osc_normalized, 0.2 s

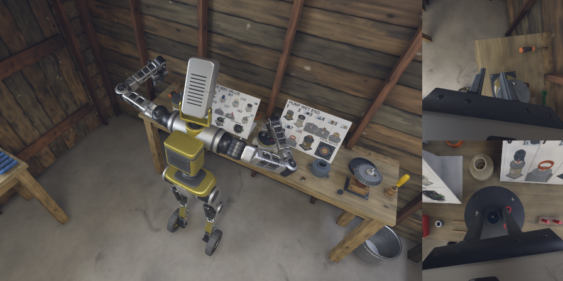R 481 -273 151, 36 11 -93, 28 -96 0, 43. L 380 531 313, 12 36 -93, 95 -32 0, 32. Base. Camera -701 -493 1352, 58 32 -75, 50 -86 2

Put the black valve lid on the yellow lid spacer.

[0.000, 0.000, -0.007, 0.000, 0.000, 0.000, 0.40, 0.000, 0.000, 0.000, 0.000, 0.000, 0.000, 0.42, 0.000, 0.000, 0.000]
